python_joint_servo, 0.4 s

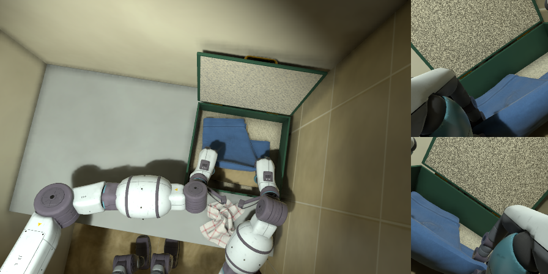R joints 4 14 35 112 30 -73 -18, 521 -555 133, 17 -2 -98, 97 -15 17, 1, tips 22 40 153, 31 63 155, 4 61 154. L joints 64 -4 -92 86 12 -81 84, 561 -353 132, 16 -3 -99, -96 21 -16, 2, tips 21 -38 153, 30 -61 154, 8 -61 155. Torso joints 569. Base. Camera 467 -339 1330, 15 0 -99, -2 -100 0
right.servo_j([0.073, 0.250, 0.611, 1.948, 0.524, -1.268, -0.323])
right.gripper.move(0.001)
right.move_thumb(0.022, 0.040, 0.153)
right.move_index(0.031, 0.063, 0.155)
right.move_middle(0.004, 0.061, 0.154)
left.servo_j([1.119, -0.075, -1.612, 1.507, 0.204, -1.421, 1.461])
left.gripper.move(0.002)
left.move_thumb(0.021, -0.038, 0.153)
left.move_index(0.030, -0.061, 0.154)
left.move_middle(0.008, -0.061, 0.155)
torso.move(0.569)
base.move(0.000, 0.000, 0.000)

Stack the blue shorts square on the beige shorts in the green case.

right.servo_j([0.033, 0.232, 0.623, 1.954, 0.535, -1.239, -0.339])
right.gripper.move(0.000)
right.move_thumb(0.025, 0.073, 0.140)
right.move_index(0.028, 0.041, 0.145)
right.move_middle(0.007, 0.050, 0.148)
left.servo_j([1.074, -0.069, -1.611, 1.519, 0.162, -1.430, 1.460])
left.gripper.move(0.000)
left.move_thumb(0.025, -0.071, 0.141)
left.move_index(0.028, -0.040, 0.144)
left.move_middle(0.007, -0.050, 0.149)
torso.move(0.568)
